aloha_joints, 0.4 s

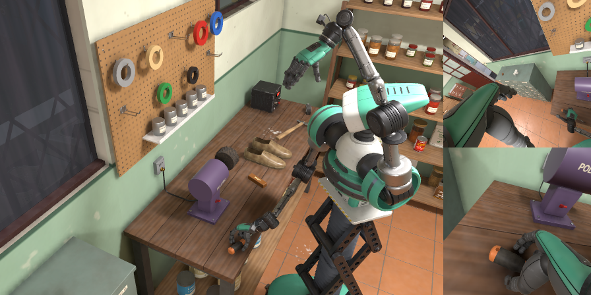R joints 6 12 -40 87 -29 -75 115, 444 -120 18, 32 17 -93, 48 -88 0, 54, tips 15 12 124, 23 81 125, 6 81 125, -10 40 66, -22 39 59. L joints 162 -2 -91 39 -65 115 -135, 297 -20 880, 0 0 -100, -100 0 0, 96, tips 15 12 123, 21 -106 124, 4 -106 125, -13 -107 122, -28 -104 102. Torso joints 418. Camera 912 980 1408, -26 -77 -57, -95 31 2
[2.827, -0.026, -1.594, 0.674, -1.136, 2.007, -2.351, 1.00, 0.015, 0.012, 0.123, 0.021, -0.106, 0.124, 0.004, -0.106, 0.125, -0.013, -0.107, 0.122, -0.028, -0.104, 0.102, 0.099, 0.209, -0.696, 1.523, -0.512, -1.303, 2.013, 0.56, 0.015, 0.012, 0.124, 0.023, 0.081, 0.125, 0.006, 0.081, 0.125, -0.010, 0.040, 0.066, -0.022, 0.039, 0.059, 0.418]

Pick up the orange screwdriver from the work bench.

[2.828, -0.026, -1.594, 0.674, -1.136, 2.007, -2.351, 1.00, 0.015, 0.012, 0.123, 0.021, -0.106, 0.124, 0.004, -0.106, 0.125, -0.013, -0.107, 0.122, -0.028, -0.104, 0.102, 0.097, 0.210, -0.696, 1.526, -0.511, -1.304, 2.013, 0.46, 0.015, 0.018, 0.124, 0.023, 0.076, 0.125, 0.006, 0.076, 0.125, -0.010, 0.040, 0.066, -0.022, 0.039, 0.059, 0.418]
